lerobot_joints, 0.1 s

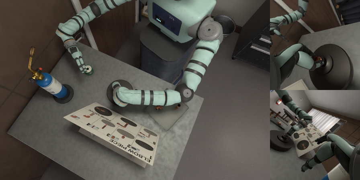R joints 45 47 -13 89 124 -71 -27, 577 -174 164, 21 53 -82, 33 75 57, 81, tips 13 -10 103, 18 89 104, 3 90 105. L joints 74 34 -54 73 128 -90 -33, 528 29 64, -1 -1 -100, 27 96 -1, 6, tips 24 -26 104, 13 -53 106, 5 -37 54. Torso joints 233. Base. Camera 688 314 979, -23 -22 -95, -68 74 -1
{"right_j1.pos": 45.3, "right_j2.pos": 46.6, "right_j3.pos": -12.7, "right_j4.pos": 88.5, "right_j5.pos": 123.8, "right_j6.pos": -71.3, "right_j7.pos": -26.9, "right_grip.pos": 100, "right_thumb_x.pos": 12.7, "right_thumb_y.pos": -10.4, "right_thumb_z.pos": 103.3, "right_index_x.pos": 17.8, "right_index_y.pos": 89.1, "right_index_z.pos": 104.2, "right_middle_x.pos": 3.4, "right_middle_y.pos": 89.7, "right_middle_z.pos": 105.2, "left_j1.pos": 73.9, "left_j2.pos": 33.9, "left_j3.pos": -54.0, "left_j4.pos": 72.8, "left_j5.pos": 128.5, "left_j6.pos": -89.8, "left_j7.pos": -33.2, "left_grip.pos": 8, "left_thumb_x.pos": 24.1, "left_thumb_y.pos": -26.3, "left_thumb_z.pos": 103.6, "left_index_x.pos": 12.6, "left_index_y.pos": -53.0, "left_index_z.pos": 105.7, "left_middle_x.pos": 5.3, "left_middle_y.pos": -37.0, "left_middle_z.pos": 53.5, "t1.pos": 232.6, "forward.pos": 0.0, "left.pos": 0.0, "turn_left.pos": 0.0}

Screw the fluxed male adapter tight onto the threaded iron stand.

{"right_j1.pos": 45.3, "right_j2.pos": 46.5, "right_j3.pos": -12.7, "right_j4.pos": 88.4, "right_j5.pos": 123.9, "right_j6.pos": -71.3, "right_j7.pos": -27.0, "right_grip.pos": 100, "right_thumb_x.pos": 12.6, "right_thumb_y.pos": -10.3, "right_thumb_z.pos": 103.3, "right_index_x.pos": 17.8, "right_index_y.pos": 89.0, "right_index_z.pos": 104.3, "right_middle_x.pos": 3.4, "right_middle_y.pos": 89.6, "right_middle_z.pos": 105.3, "left_j1.pos": 76.7, "left_j2.pos": 29.5, "left_j3.pos": -54.4, "left_j4.pos": 64.1, "left_j5.pos": 136.7, "left_j6.pos": -101.8, "left_j7.pos": -43.6, "left_grip.pos": 0, "left_thumb_x.pos": 11.9, "left_thumb_y.pos": -49.4, "left_thumb_z.pos": 94.3, "left_index_x.pos": 18.2, "left_index_y.pos": -25.3, "left_index_z.pos": 92.7, "left_middle_x.pos": 5.3, "left_middle_y.pos": -38.0, "left_middle_z.pos": 52.6, "t1.pos": 232.6, "forward.pos": -0.2, "left.pos": 0.0, "turn_left.pos": 0.0}
